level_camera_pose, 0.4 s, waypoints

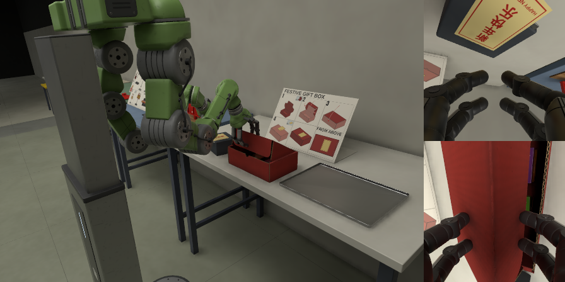R 132 458 1206, 35 90 26, -72 44 -53, 56, tips 18 -36 147, 18 37 146, -18 37 146, -18 -35 147. L -8 430 1417, 39 66 64, -86 1 51, 14, tips 18 15 146, 18 -15 147, -18 -15 146, -18 15 147. Base. Camera 598, -2 36 93, 100 7 0
R533615551535590526428544447056t500500500i500500500m500500500r500500500 L498608604539566564414501551014t500500500i500500500m500500500r500500500 B500500500

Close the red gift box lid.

R531619550534591525427543447037t500506499i500491499m500491499r500510498 L498607606535569563413500549014i500501500m500501500
